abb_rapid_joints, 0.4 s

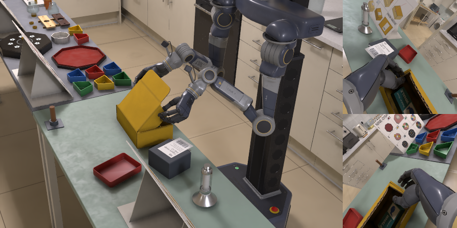R joints 22 8 -46 120 -22 -75 111, 513 -113 143, 69 52 -50, 46 -85 -25, 41, tips 15 20 125, 21 78 125, 4 73 126, -12 69 121, -28 77 109. L joints 19 11 -51 115 -31 -82 125, 517 112 135, 76 -41 -50, -33 -91 25, 1, tips 16 -36 124, 20 -52 126, 4 -53 125, -12 -51 121, -27 -54 109. Torso joints 533. Base. Camera 1152 1561 1118, -36 -77 -53, -91 41 2
T_ROB_R: MoveAbsJ [22.5,7.6,-45.5,119.7,-21.7,-74.8,111.2], vmax, fine, tool0;
T_ROB_R: g_MoveTo 40.8;
T_ROB_R: Set_thumb [15.1,19.7,124.5];
T_ROB_R: Set_index [21.1,78.3,124.6];
T_ROB_R: Set_middle [4.3,72.6,125.6];
T_ROB_R: Set_ring [-12.3,69.4,121.4];
T_ROB_R: Set_little [-27.6,76.5,109.2];
T_ROB_L: MoveAbsJ [19.2,11.5,-50.7,115.5,-31.4,-81.7,125.4], vmax, fine, tool0;
T_ROB_L: g_MoveTo 1.3;
T_ROB_L: Set_thumb [15.6,-36.2,124.4];
T_ROB_L: Set_index [20.3,-52.0,125.8];
T_ROB_L: Set_middle [4.1,-52.9,124.7];
T_ROB_L: Set_ring [-12.2,-51.4,121.3];
T_ROB_L: Set_little [-27.1,-54.3,109.3];
Set_torso [533.3];
Set_base [0.0,0.0,0.0];

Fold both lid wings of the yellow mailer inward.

T_ROB_R: MoveAbsJ [29.3,10.0,-39.5,125.8,-6.4,-80.8,94.5], vmax, fine, tool0;
T_ROB_R: g_MoveTo 40.2;
T_ROB_R: Set_thumb [15.2,18.4,124.5];
T_ROB_R: Set_index [21.2,74.7,125.7];
T_ROB_R: Set_middle [4.4,73.4,125.6];
T_ROB_R: Set_ring [-12.8,75.4,121.2];
T_ROB_R: Set_little [-27.6,77.2,109.3];
T_ROB_L: MoveAbsJ [19.3,11.4,-50.7,115.3,-30.8,-81.3,125.0], vmax, fine, tool0;
T_ROB_L: g_MoveTo 0.0;
T_ROB_L: Set_thumb [18.0,-50.0,119.3];
T_ROB_L: Set_index [19.7,-41.2,121.4];
T_ROB_L: Set_middle [3.9,-49.2,122.7];
T_ROB_L: Set_ring [-12.7,-51.6,121.3];
T_ROB_L: Set_little [-27.6,-53.9,108.8];
Set_base [-0.1,0.0,0.0];
